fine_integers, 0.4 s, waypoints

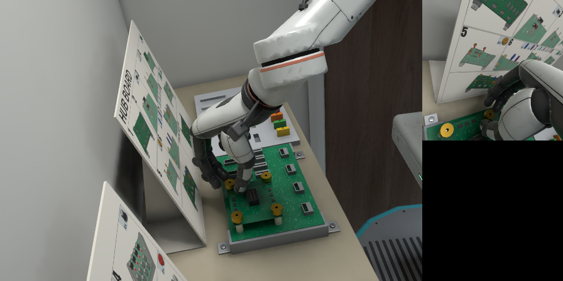R 591 221 59, 0 0 -100, 79 -62 0, 25, tips 22 43 176, 33 90 178, 9 89 178, -14 58 87, -31 56 81. Camera 528 810 561, 11 -82 -57, -99 -2 -17
59059,22113,5872,-28230,-13711,-22,2505,2177,4306,17623,3332,9000,17779,875,8880,17778,-1430,5756,8687,-3120,5638,8053

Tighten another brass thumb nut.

58914,21966,6159,-26552,-16743,5,2347,2117,4376,17614,3337,8832,17762,881,8834,17778,-1352,5624,9227,-3020,5638,8253
